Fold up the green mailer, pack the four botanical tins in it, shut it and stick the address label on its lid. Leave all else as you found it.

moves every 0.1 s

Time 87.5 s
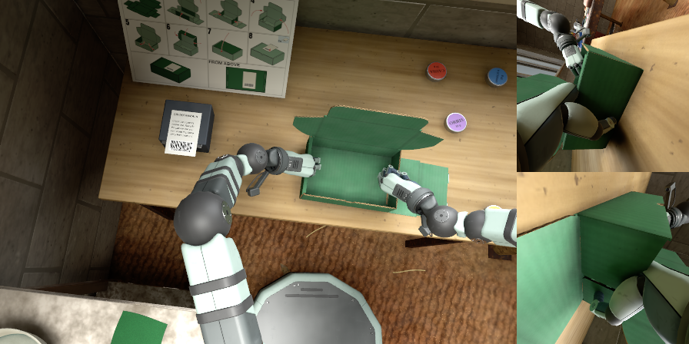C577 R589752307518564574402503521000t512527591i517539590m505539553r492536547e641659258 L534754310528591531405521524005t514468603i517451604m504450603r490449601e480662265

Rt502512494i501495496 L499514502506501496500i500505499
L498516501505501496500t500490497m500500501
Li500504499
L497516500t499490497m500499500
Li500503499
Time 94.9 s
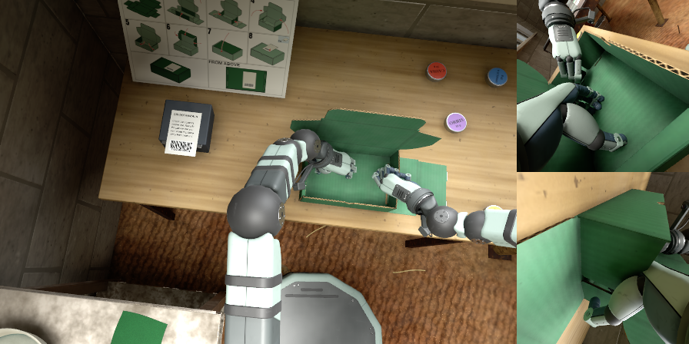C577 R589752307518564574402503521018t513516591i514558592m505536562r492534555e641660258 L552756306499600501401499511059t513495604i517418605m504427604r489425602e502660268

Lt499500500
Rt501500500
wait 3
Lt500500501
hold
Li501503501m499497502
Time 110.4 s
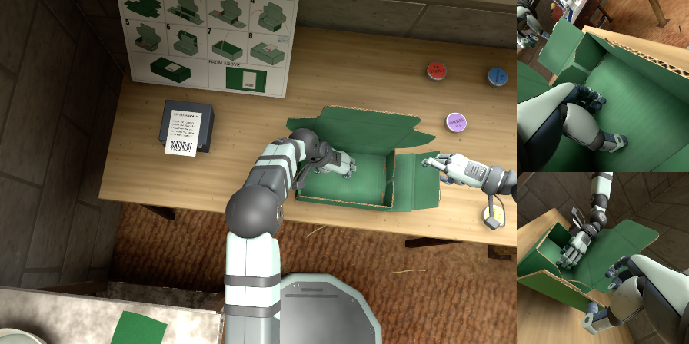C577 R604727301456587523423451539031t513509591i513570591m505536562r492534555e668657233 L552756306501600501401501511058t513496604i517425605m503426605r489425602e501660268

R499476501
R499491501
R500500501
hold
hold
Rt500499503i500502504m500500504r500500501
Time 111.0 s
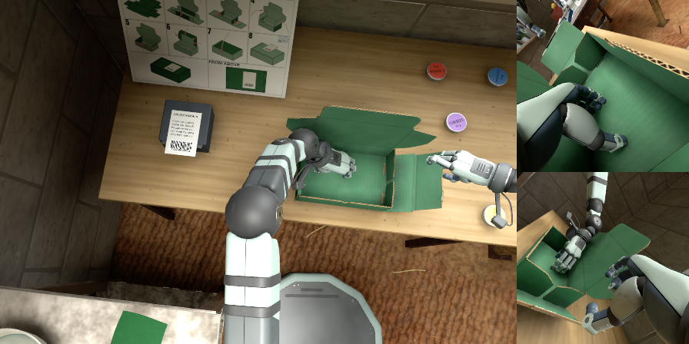C577 R604723301456587522422451540032t513509591i513570592m505536562r492534555e669654231 L551756306501600501401501511058t513496604i517425605m503426605r489425602e501660268

Rt501494509i501508510m499501517r500499511
Rt502488512i503515512m498525537r498511534
Rt498484509i504513508m498547537r497537544
Rt499487503i504509502m499545522r497551533
Rm500529506r500544512
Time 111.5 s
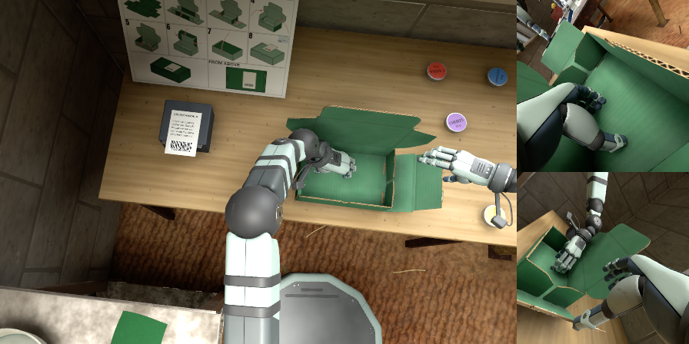C577 R604723301457587522422451540080t513491604i517588604m503580605r489574604e669654231 L551756306501600501401501511058t513496604i517425605m503426605r489425602e501660268

Rm500514500r501521500
Rt500499500r501510498
Rr500505499
hold
hold
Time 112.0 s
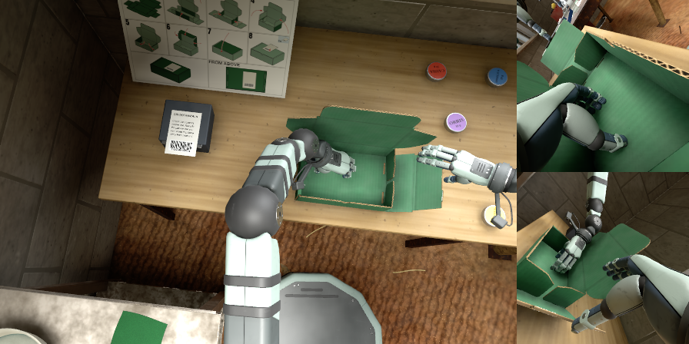C577 R604723301457587522422451540080t513489603i518589604m503589605r490590602e669654231 L551756306501600501401501511058t513496604i517425605m503426605r489425602e501660268

R515501491500500501500t500503501i500498501m500498500r500498500
R531502481501500502500t500504501i500493502m500499500r500495500
R541504476501500502500t500501500i500495501r500499500
R541507479501500502500t500502501i500496501m500496500r500497500
R538515487501500502500t500505501i500498500m500495500r500495500
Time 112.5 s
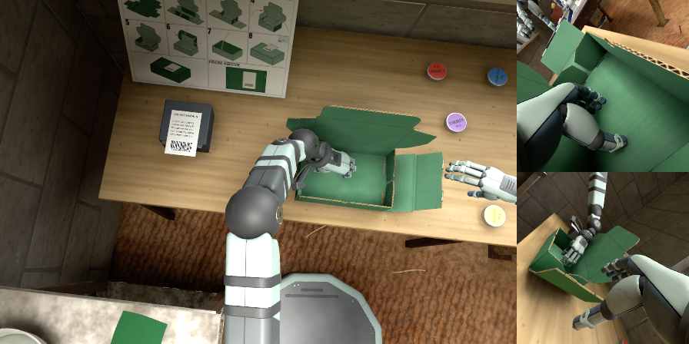C577 R621725292454585524424448539079t513493604i517583606m503586605r490586602e676657218 L551756306501600501401501511058t513496604i517425605m503426605r489425602e501660268

R533524493t500507501i500496500m500495500
R514533498m500495500r500495500
R493536502t500503500i500497500m500495500r500495500
R473530504t500503500i500496500m500495500r500495500
R462518505500500501500m500495500e491510522
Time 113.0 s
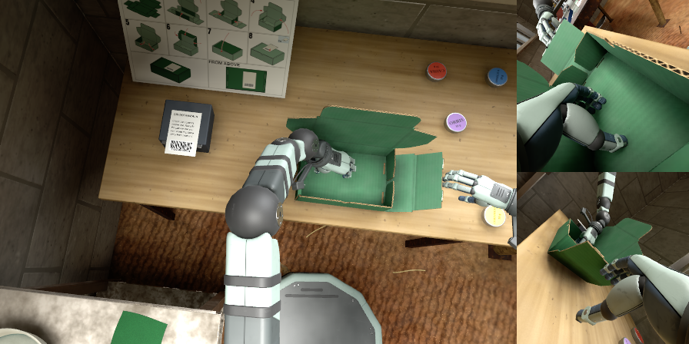C577 R620740292453585524424447539064t513501605i517577606m503578605r490577602e675665224 L551756306501600501401501511058t513496604i517425605m503426605r489425602e501660268

R461500505t500503500m500497500e493501514
R465487505501500501500m500499500r500499500
R467483505502499503500t500507500i500496500m500498500
R466487506502497505500t500510500i500494500m500497500
R464494507503493506500t500514500i500491500m500495500
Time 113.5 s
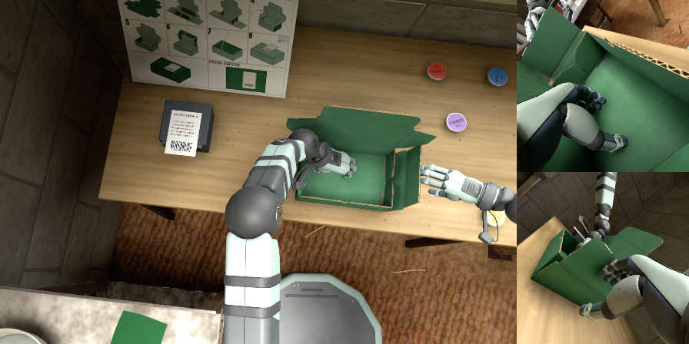C577 R603735294449582525426443536053t513507605i517572606m503574605r490576602e671664230 L551756306501600501401501511058t513496604i517425605m503426605r489425602e501660268

R464500508503490507500t500512499
R466506508502489507500t500504500i500499500m500499500
R470508508502489506500t500497500m500499500r500496500
R478509507501491503500t500489500i500507500m500502500r500497500
R486508505500492499500t500495500i501503500m500496500r500493500
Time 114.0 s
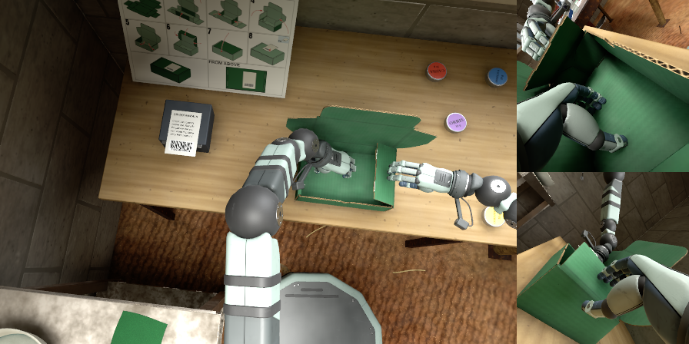C577 R587737297437575518427434520043t513513605i517566605m503571605r490573602e661672244 L551756306501600501401501511058t513496604i517425605m503426605r489425602e501660268

R491507504499493494500t500495500i501506500m500499500r500498500
R494506504498493489500t500499500r500498500
R494506504497493485500
R494507504497493482500t500501499i500498500m500499500r500498500
R494508503497495482500i500499500m500500501r500497500
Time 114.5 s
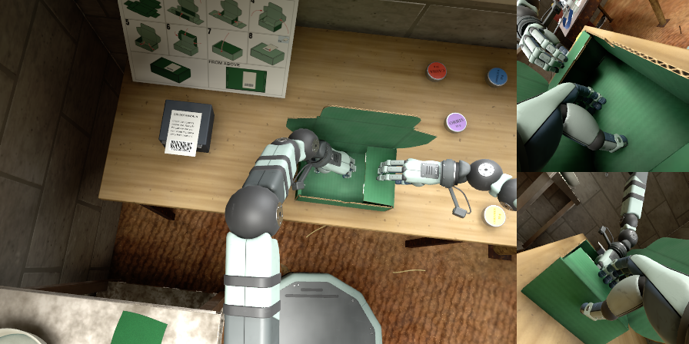C577 R584740299454588507412453511047t513510604i518570605m503569605r490569602e654665250 L551756306501600501401501511058t513496604i517425605m503426605r489425602e501660268

R495509502497498483500t500506499i500496500m500498500r500495500
R497511501497500483500t500509500i500494500m500497500r500495500
R498511501498500484500t500506500i500496500
R500507501499500489500t500505500i500496500m500496500r500497500
Rt500505500i500496500m500496500r500496500
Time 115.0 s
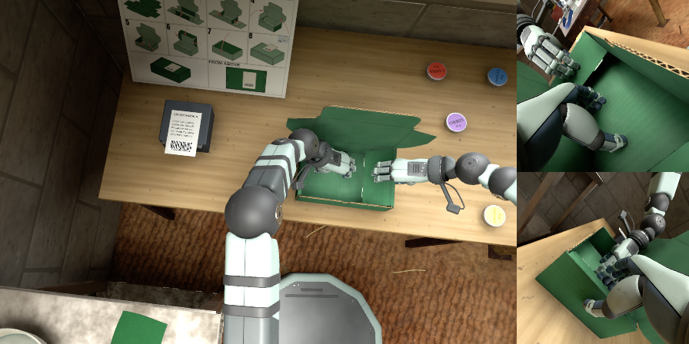C577 R583745299476597503404476512037t513516604i518565605m503566605r490563602e645655255 L551756306501600501401501511058t513496604i517425605m503426605r489425602e501660268

Rm500496500
Rt500506499i500496499m500496499r500496500
Ri499496499m500496500
Rt500506499r500499500
R499503501499500499500t500506499i500498500r500499500
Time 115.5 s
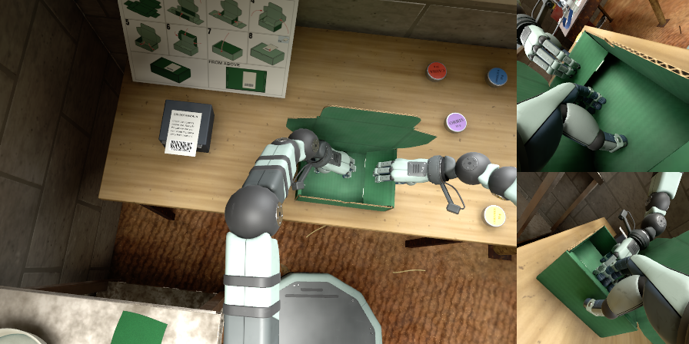C577 R583745299476597503404476512033t513517604i517562605m503563605r490560602e645655255 L551756306501600501401501511058t513496604i517425605m503426605r489425602e501660268

R500506501499500496500
R501510500499500493500
R501512500499500492500t500506499i500497500m500497499r500499500e491499505
R501514500498500490500r500498500e489499506
R499516501498500487500t500505500i500497500m500497500e481496508
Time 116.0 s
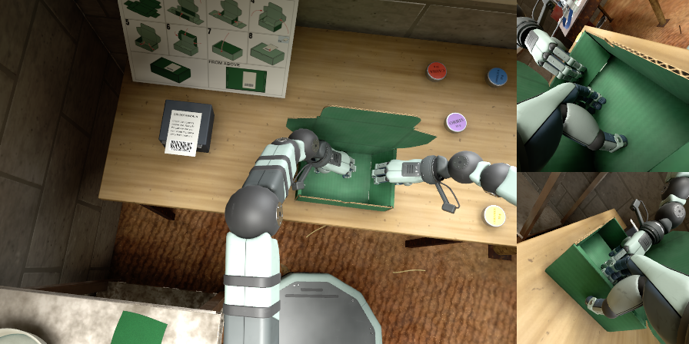C577 R584749299490599501401490512027t513521603i518561605m503561604r490559602e641653257 L551756306501600501401501511058t513496604i517425605m503426605r489425602e501660268

R498517501498500484500t501505500i500497500r500498499
R497516501498501483500t501507499i500496499m500497500r500497499
R498512501499501487500t501510498i500495499m500497499
R501505500500500498500t501511497m500496499r500499500
R504501499500500506500t500513497m500497500
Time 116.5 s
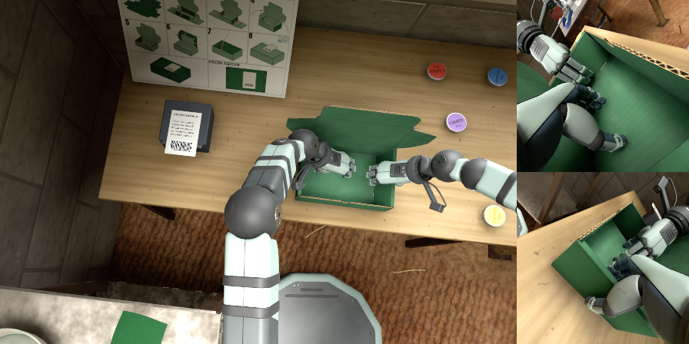C577 R584753299506600500401506512025t513521604i518558605m503559605r490558602e631650260 L551756306501600501401501511058t512496604i517424605m503426605r489425602e501660268

R506501499500500508500t501514497i500495500
R506501499500500507500t501514497i500494499m500495499r500498500
R506501499500500507500t501514496i499491498m500494498r500497499
R506500500501500506500t501514496i499489497m500492497r500496499
R505500500501500506500
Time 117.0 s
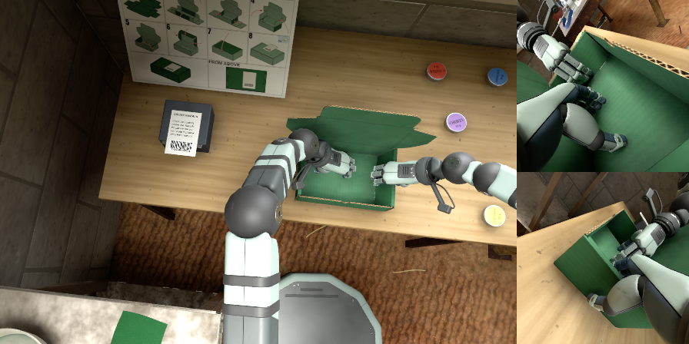C577 R585753299495600501401495512020t513526603i517559605m503559605r490559602e637654259 L551756306501600501401501511058t513496604i517424605m503426605r489425602e501660268

R505500500501500506500t501514496i500487497m501491497r500495499
R504500500500500507500t502514496m501491498r500495499
R503499500500500507500t502515495i500488497m501491498r500495499
R502499500501500507500t502515494i500488496m500491497r501495499
R501499500501500506500t502516494i499487496m500491497r501495499
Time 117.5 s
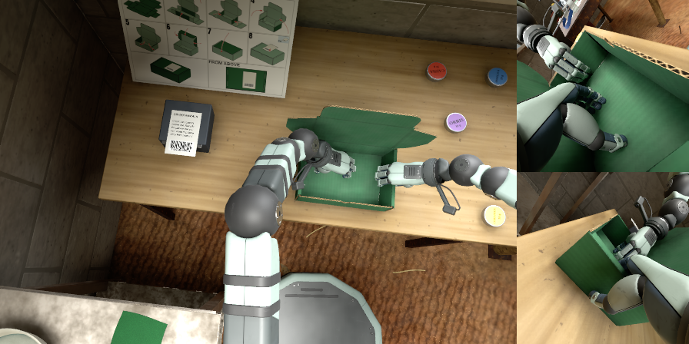C577 R586753299484599502402484512010t513530602i518553604m503554605r490554602e642658257 L551756306501600501401501511058t513496604i517425605m503426605r489425602e501660268

R501498500501500506500t502517494r500495499
R501498500501500506500t502518493i499489496m500493497
Rt503519492i500489496m500493497r500496499
Rt503520491i500489496m500494498r500498500
Rt503521490
Rt504523489i500488496m501493498
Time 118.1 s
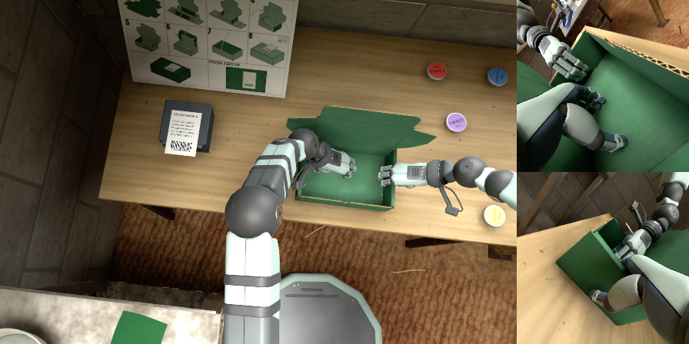C577 R587753299478598503403478512004t512532603i517549604m503549604r490551601e645660256 L551756306501600501401501511058t513496604i517425605m503426605r489425602e501660268

Rt504524488i500487495m501492497r500497499
R499499502503500500500t504525487i500486494m501491496
R499501503509500499500t503523489i499487495m500492496
R499502504514501498500t502519492i499490496m500494497
R499503505516501497500t501516494i499492497m500495498r500498500
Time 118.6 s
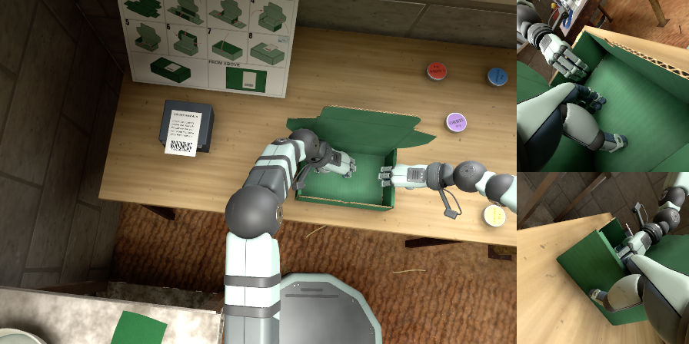C577 R587753299479597513403478509004t514532603i518548604m504549604r489550601e645659255 L551756306501600501401501511058t512496604i517425605m503426605r489425602e501660268

R500505507517501497500t500514495i499494498
R500506508517501497500t499512496i499495499m500496499
R501508509515500498500t497511497i499496499
R501510508511500500500t497510497
R501512507508500501500t496510497
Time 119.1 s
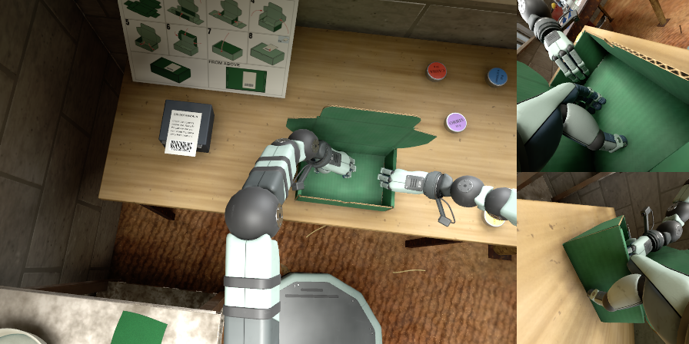C577 R587754301482591537402479504005t516530604i518548605m504548605r489549602e647660255 L551756306501600501401501511058t512496604i517425605m503426605r489425602e501660268

R502515506507499502500t498512496i500496498m500498499
R502517506506499501500t498512496
hold
R503517504
hold
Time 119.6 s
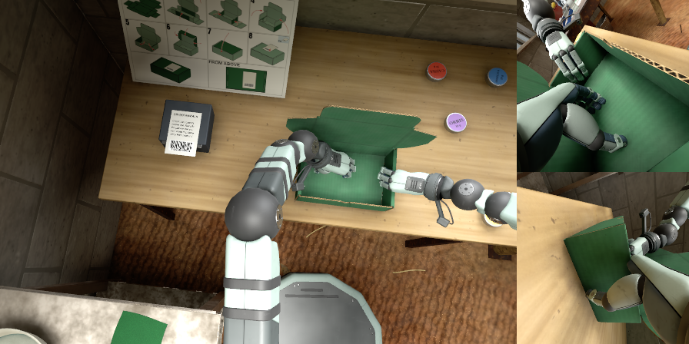C577 R586754302479588542403476502006t517529604i518547604m504547604r489549602e648662255 L551756306501600501401500511058t512496604i516424605m503426605r489425602e501661268

hold
Rt497512496
R503517503502500500500 L499516497499501505500 B501499502
R504517501 L500516496 B501497505
R505517500502501499500 L501516495499502504500 B502495508
R505517499502502499500 L502516495499503504500t500501500i502501500m501499501 B503494510
R506517497502502499500 L503516494498503505500 B504493512
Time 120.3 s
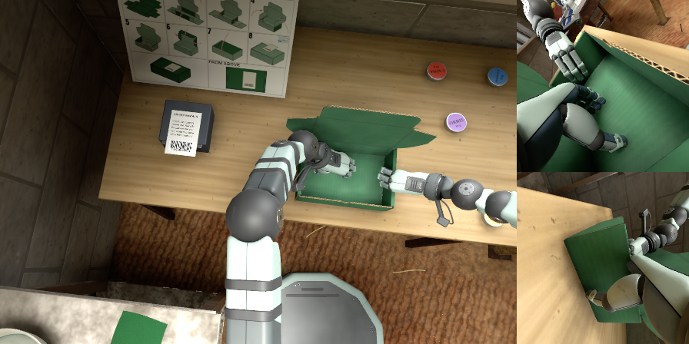C577 R586754302479588542403476502006t517528604i518547604m504547604r489548602e649662256 L551756306501600502401500511059t513496604i516424605m503425605r489425602e502660268

R507517496502503499500 L503516494498503505500 B504491515
R507517496502503499500 L503516493499504504500i502500501m500497501 B504490517
R508517495502503499500 L504516492499505504500 B505489519
R508517494502504499500e510512495 L504516492498505504500i502500501 B506488520
R509517493502504499500e510512495 L505516492498505505500i503499501m500496501 B506487522
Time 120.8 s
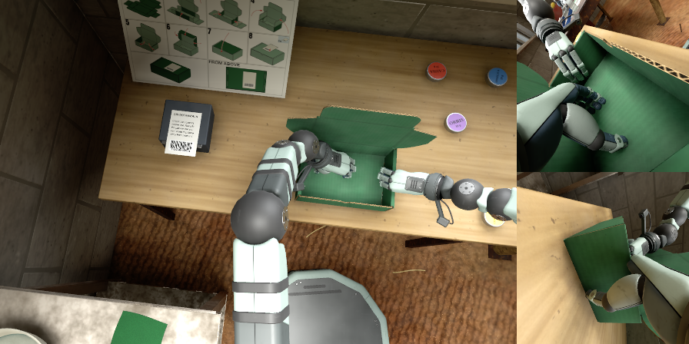C577 R586754302479588542403476502006t517528604i518547604m504547604r489548602e653661262 L551756306501600502401500511059t513497604i516425605m503426605r489425602e504660267

R509517493502504499500 L505516491499505505500 B506487523
R509517492502504499500 L505516491499505504500m500495501 B506486524
R509517492502505499500 L505517491498505504500 B507486524
R509517492503505499500 L506517491498506504500i503500500 B507486524
R509517492503505499500 L506516491499506505500 B507486524
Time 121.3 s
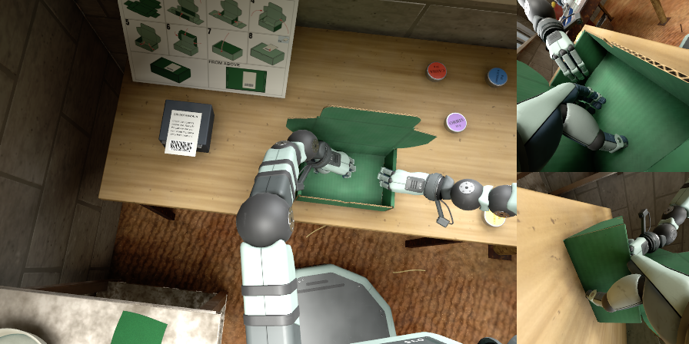C577 R586754302478588542403475502006t517528604i518547604m504547604r489548602e657661271 L551756306501600502401500510060t513497604i517424605m504425605r489425602e506660266

R509517492502504498500 L506516491499506505500i504501501m500496502 B506486524
R509517492502504498500 L506516491498505504500m500495502 B507486524
R509517493503504498500 L505516491498505504500 B506487523
R508517494503504499500 L505517491498505505500 B506488522
R508517495502504499500 L504517491499505505500m499495501 B505489520
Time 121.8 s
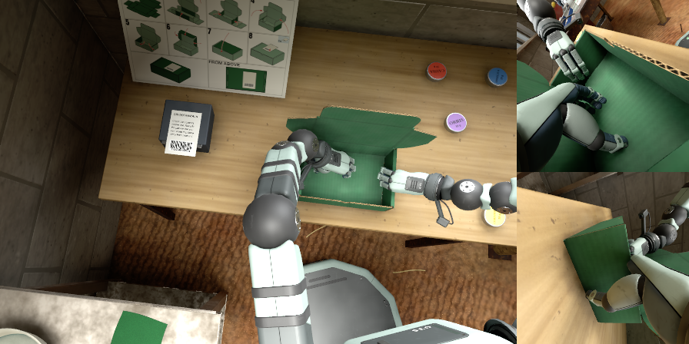C577 R586754302478588542403475502006t517528604i518547604m504547604r489548602e660661280 L551755307500600502401500511060t513497604i518424606m504425605r489425602e508660265

R507517495502503498500 L503517491499504504500i503501500m498494501 B505489518
R506517496503502498500 L502517492498504504500 B505490516
R506517497503502498500 L502517493498504505500 B504491514
R506517499503502498500 L502516494m498494502 B503493512
R505517500503502498500 L501516494499503505500 B502495510
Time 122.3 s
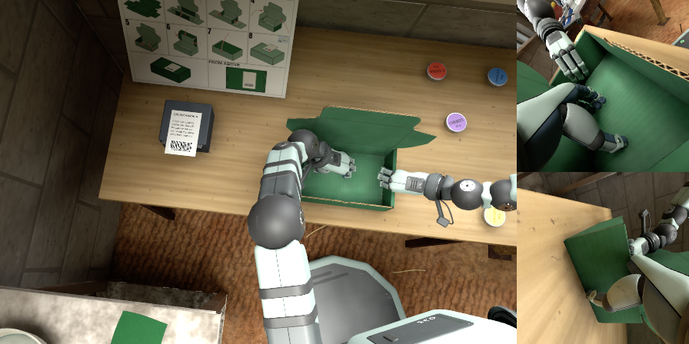C577 R586754302478588541403475502006t516528604i518547604m504547604r489548602e662662286 L551756306501600502401500511060t513497604i517424605m504425605r489425602e510659265

R505517501 B502496508
R504516502 L500516495m498494502 B502497506
Li503503501
hold
Li503504500
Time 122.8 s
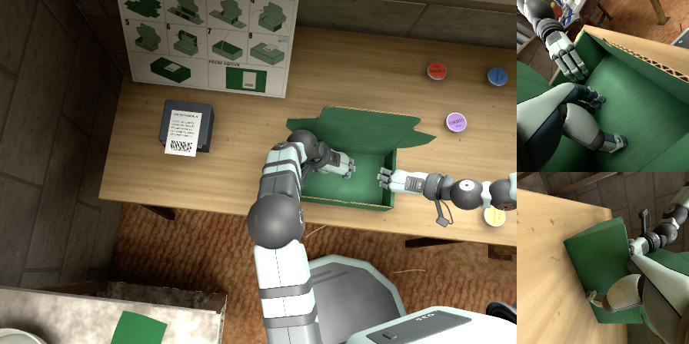C577 R586754302478588541403475502006t516527604i518546603m504547604r489548602e663663288 L551756306501600502401500511061t512497604i518423605m503424605r489425602e510659265

Li503504500m498495502
hold
Li502505501
hold
Li501505501
Lm499495503
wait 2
R500502502500500500500t499507498i500499500 L500502502500500500500
Rt500499500i500499500 Lm499494502
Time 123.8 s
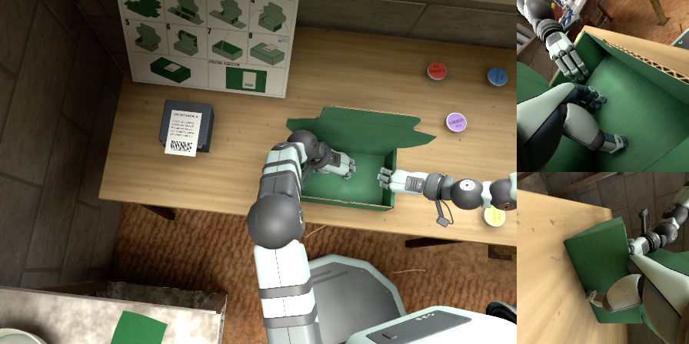C577 R586754302479589540403476502006t516528604i518547604m504547604r489548602e663662288 L551755306502600502401502511059t512497604i519426606m503424606r489425602e510659265

Ri500500499m500501500r500501500 Li499501500m499494501
Ri500501500 Li498498499
R503503498t500501500i500502500m500502500r500502500 Li498497499m499497500
Rt500499500i500502500m500502500r500502500 Li499497500m500497500
Rt500496499i500506500m500505500r500506500 Lm500497500
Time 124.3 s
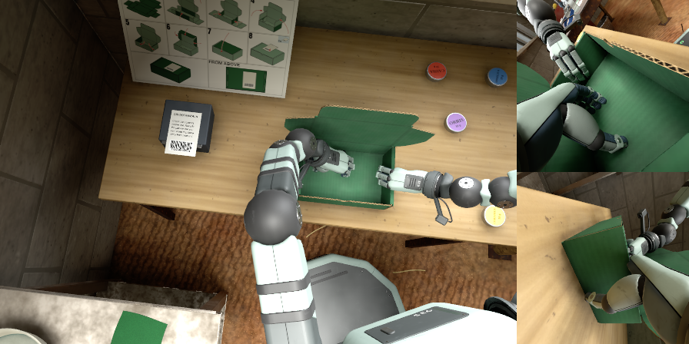C577 R585754303478589541403475502011t516525605i518548603m504549604r489550601e663662288 L551755307502600502401502511061t513497604i518425605m502423606r489425602e510658265

Rt498491500i500511502m500511501r500510500
Rt497493500i500510502m500510501r500510501 Lm501498500
Rt497496500i500507501m500507501
Rt498500500 Lm501498500
Ri500502500m500502500r500501500 Lm501498500
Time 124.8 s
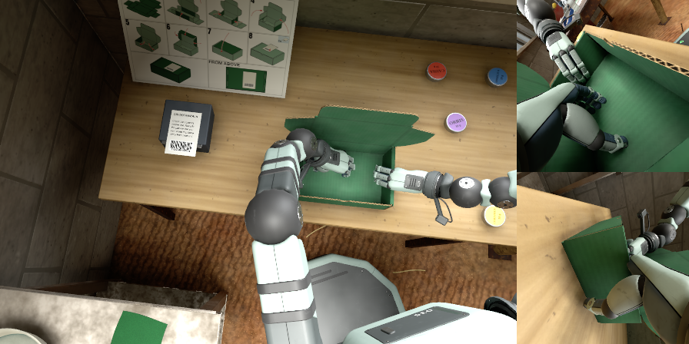C577 R586754303478588541403475502029t513517604i518559605m504560605r489561602e663662288 L551755307501600502401501511061t513497604i518424606m503423606r489425602e510658265

R502491498 L501492497
R502470498 L501472497
R502451499 L501455497m500501500
R503444498500500500500 L500449493m500502500
R512452497 L495452491499498500500t500501500i500499500m500501500r501498500
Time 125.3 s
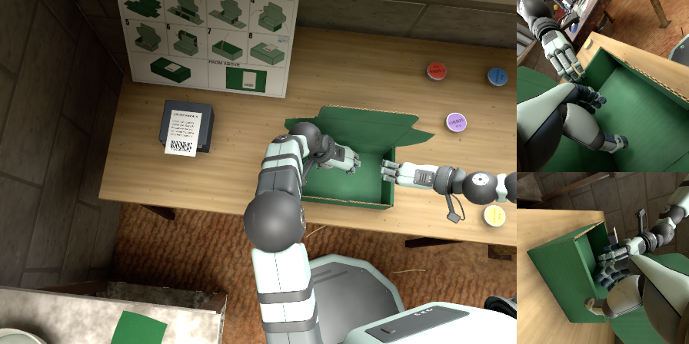C577 R586736302478588541403475502030t513518605i518561605m503561605r489562602e668647280 L551740306501600502401501511061t513497604i518424606m503423606r489425602e510645261

R529467495 L485457491499495500500
R543483496499503500500 L474467493499492501500t500503500i500497500m500498500r500497500
R549493500498509501500e518485468 L463478496499491501500
R549499503496514502500t500499500i500501500m500501500r500501500e500479482 L455487499499491500500t500503500i500497500m500497500r500497500
R550501503495517502500e488475493 L451491501499491500500
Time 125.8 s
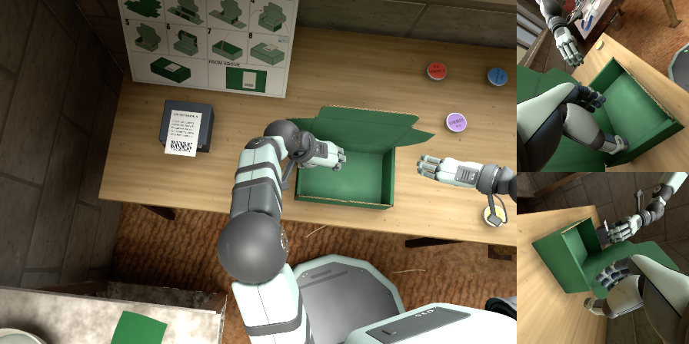C577 R606727302481590540404474513031t513518605i518561605m503561605r489562602e678635262 L536724303500600501400500498067t512500604i518421606m503421606r489421602e500632252

R550501500495518502500t500497500i500503500m500502500r500502500e483477500 L451492500499490500500t500503500i500497500m500497500r500497500
R552501496495519502500m500502500r500502500e483482504 L452492498500490500500
R552502492495519502500t500497500i500503500m500503500r500503500e483488508 L454494493500491500500t500503500i500497499m500497499r500497500
R552501489495519503500e485494511 L454496489499491501500i500498500
R550501486495519503500t500497500i500502500m500503500r500503500e487499513 L464498489499493501500r500498500
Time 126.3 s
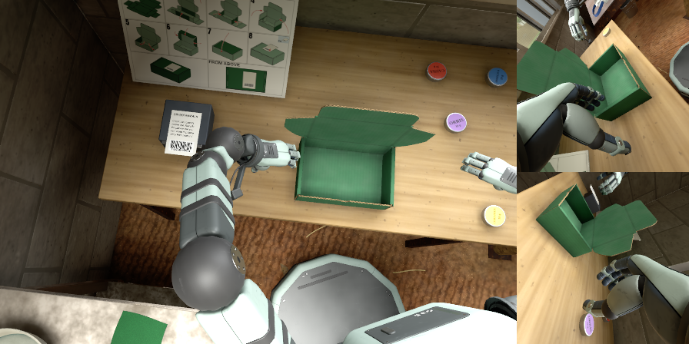C577 R631727300490593536416473546037t512514604i518565605m503565605r489565602e670626263 L510721301501600500402500481075t512504604i518417605m503417605r490417602e487630243

R549501483496519502500t500497500i500502500e494502509 L482500494
R536501492496519502500t500497500i500503500m500502500r500503500e497501504 L497500498500499500500
R517501510495519503500t500497500i500503500m500502500r500503500
R497501525495519503500m500502500
R486500531495518502500t500497500i500503500m500503500r500503500
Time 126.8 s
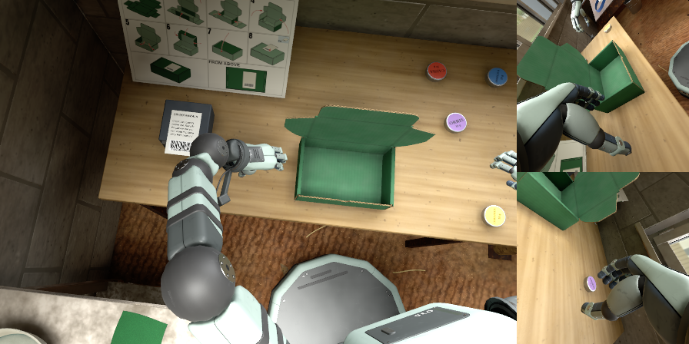C577 R645727301497595530438475574045t512510605i518568605m503568605r489569602e666625266 L505721300500600500403500477076t512505604i518416606m503416605r489416602e485629241

R481500530495519502500
R481500527495519502500t500497500i500503500m500503500r500503500
R483500524495519503500
R486499523495519503500t500497500i500503500m500503500r500503500
R489499527495518503500 L501500499
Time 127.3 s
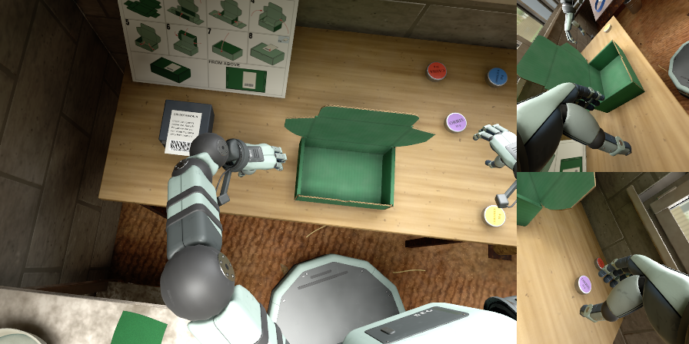C577 R636727314502598522464480591051t512507605i518572605m503572605r489572602e644620275 L505721300500600499403500477076t512505604i518416606m503416605r489416602e485629241

R493500533495518503500t500496500i500503500m500504500r500503500
R495500539495519503500
R496500540495519503500t500496500i500503500m500503500r500503500
R496500540495519503500m500502500
R496500540496520503500t501497500i499504500m500503500r500503500
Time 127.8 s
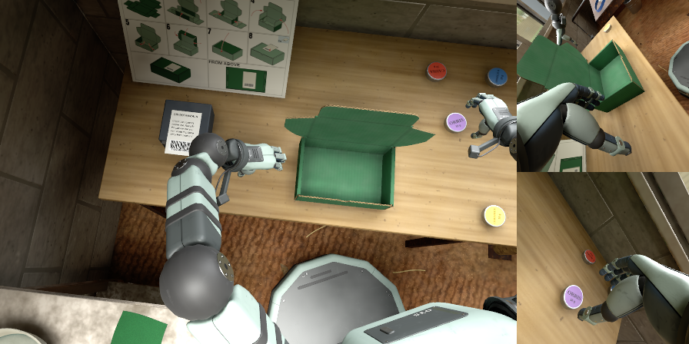C577 R632727334503599510500490599061t512502605i518576605m503576605r489577602e614621279 L505721300500600499403500477076t512505604i518416606m503416605r489416602e485629241

R496499540496520503500m500503500r500503500
R496499540495520503500t500497500i500503500m500503500r500503500
R497499541495518502500t500497500i500502500m500503500r500503500
R496500543496516502500t500496500i500503500m500503500r500503500
R495500546497512502500i500503500m500503500
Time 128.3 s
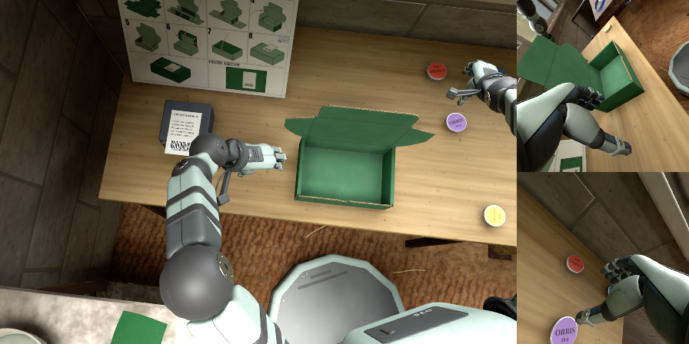C577 R629727356501600501532499595070t513498605i518581605m503581605r489581602e607629284 L505721300500600500403500477076t512505604i518416606m503416605r489416602e485629241

R495500550499506501500t500497500i500503500m500503500r500503500
R495507548
R496520540
R498535526
R500548511
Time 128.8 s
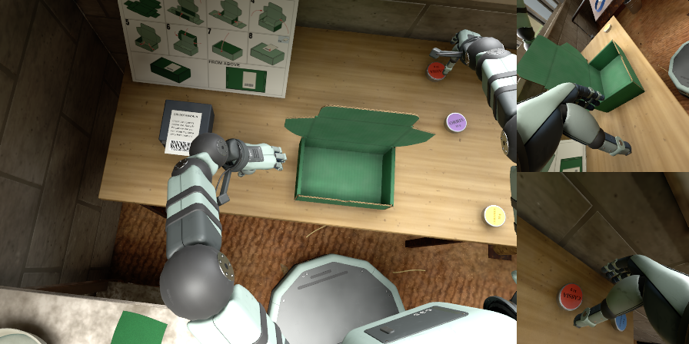C577 R626735378500600499538501593076t513494605i518584605m503584605r489584603e610647294 L505721300500600500403500477076t512505604i518416606m503416605r489416602e485629241

R501542502
R502522498
hold
hold
hold
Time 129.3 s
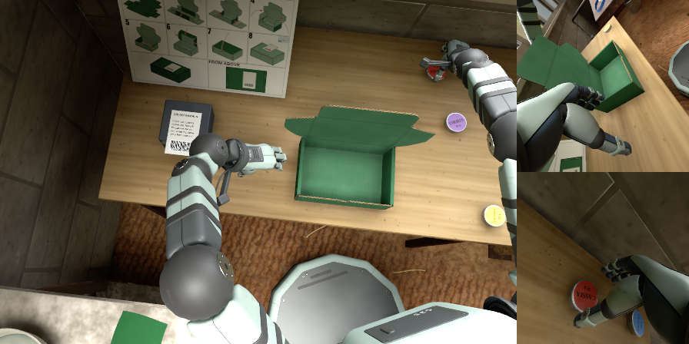C577 R626746379500600500537500593076t513494605i518584605m503584605r489584603e611656296 L505721300500600500403500477076t512505604i518416606m503416605r489416602e485629241

hold
hold
R503500498 L503499499
L503499498
hold
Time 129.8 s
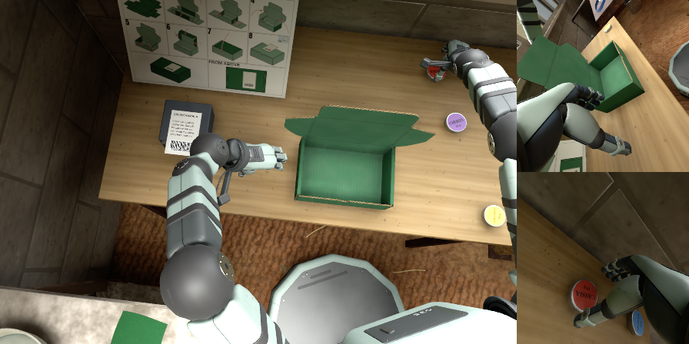C577 R626746378500600500537500593076t513494605i518584605m503584605r489584603e611655296 L505721300500600499403500477076t512505604i518416606m503416605r489416602e485629241

hold
hold
R500510499t500501500i500499500r500499500
R500520500t500506501i500497501m500498500r500498500
R500525500t500501500i500499500r501500500
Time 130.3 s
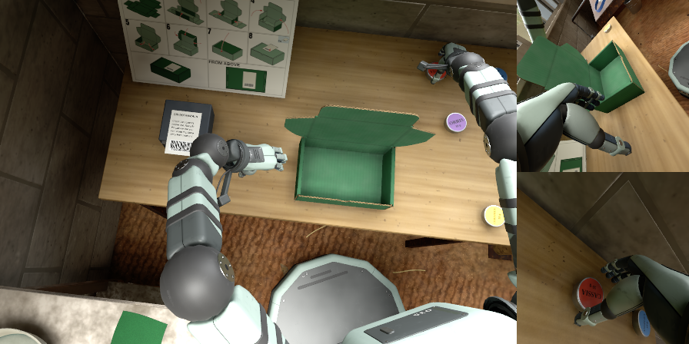C577 R626750379500600500537500593074t513496605i518583606m503583605r489583602e611659297 L505721300500600500403500477076t512505604i518416606m503416605r489416602e485629241

R501523500t500503500i500498500m500499500r500499500
R501514498t500510501i500494501m500497500
Rt500501500i500499500m500499500
Rt500497499i500502499
Rt500496499i500502499m500498500r500499500
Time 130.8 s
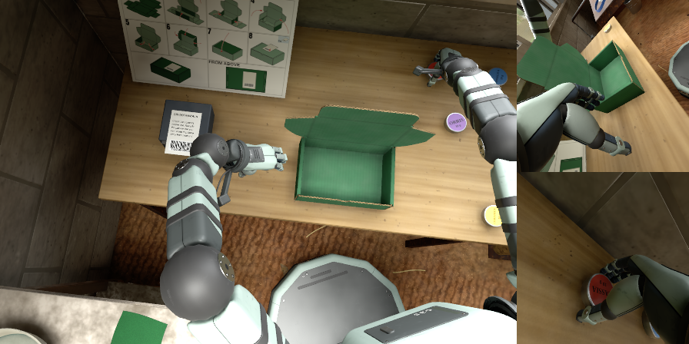C577 R626756379500600500537500593067t513500605i518580606m503581605r489583602e612664298 L505721300500600500403500477076t512505604i518416606m503416605r489416602e485629241

Rt500502499i500497499m500495500r500496500
Rt500504500i500495500m500495500
Rt500505500i500494500m500495500r500496500
R501500499t500505500i500494500m500495500r500496500
Rt500505500i500494500m500495500r500496500
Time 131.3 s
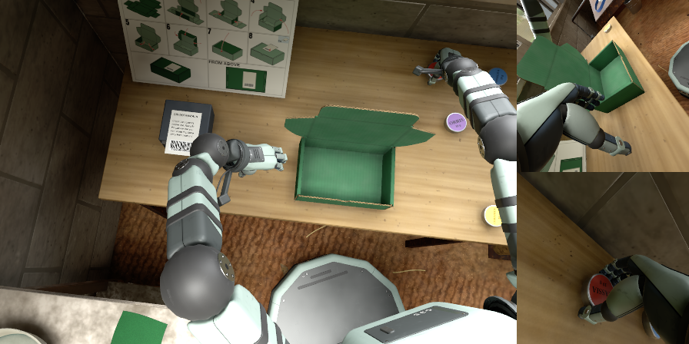C577 R626756379500600500537500593055t513505605i517573605m503573605r489576602e612664298 L505721300500600499403500477076t512505604i518416606m503416605r489416602e485629241

Rt500504500i500494500m500495500r500496500
Rt500504500i500494500m500495500r500496500
Rt500499500i500495500m500501500r500495500
Rt500508500i500497500m500499500r500493500
Rt501517499i500493500m500497500r500493500
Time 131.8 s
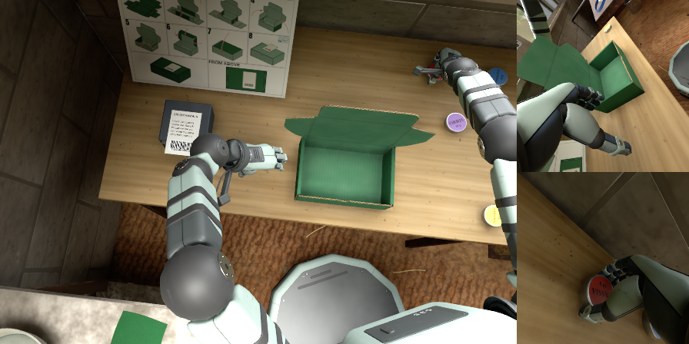C577 R626756379500600500537500593050t513507605i518568605m503571605r489568602e612664298 L505721300500600499403500477076t512505604i518416606m503416605r489416602e485629241

Rt501525497i500489499m500494499
Rt501521497m500493499
Rt501521496i499486498m500491498r501496499
hold
hold
